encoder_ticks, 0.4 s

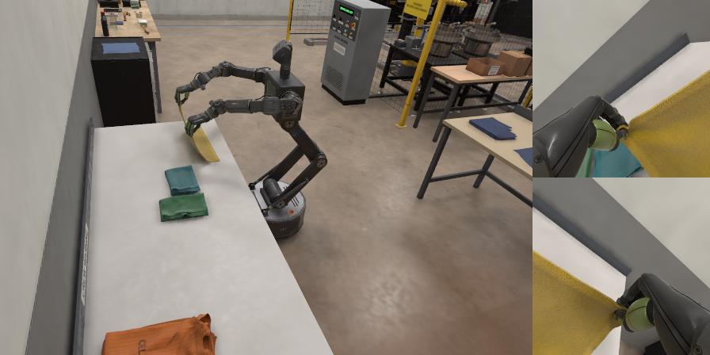R joints 90 37 -84 91 42 -63 62, 657 -149 1020, 33 1 -95, 95 2 33, 0, tips 13 38 124, 21 49 125, 2 47 126, -13 47 122, -27 49 110. L joints 117 45 -124 96 51 -44 76, 644 242 1019, 33 1 -95, -95 -3 -33, 0, tips 15 -43 123, 20 -56 126, 4 -55 126, -12 -49 121, -28 -50 110. Torso joints 386. Base. Camera 870 2022 2001, -30 -76 -58, -95 31 8
3067,2468,1088,3085,2527,1328,2758,0,13,38,124,21,49,125,2,47,126,-13,47,122,-27,49,110,3380,2557,637,3136,2631,1546,2914,0,15,-43,123,20,-56,126,4,-55,126,-12,-49,121,-28,-50,110,386,0,0,2048

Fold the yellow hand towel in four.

3062,2391,1081,2903,2578,1402,2673,0,18,59,115,20,34,119,5,41,122,-13,47,122,-27,49,110,3305,2484,671,2962,2722,1600,2802,0,18,-62,114,20,-41,120,4,-49,123,-12,-49,121,-28,-50,110,385,0,0,2048
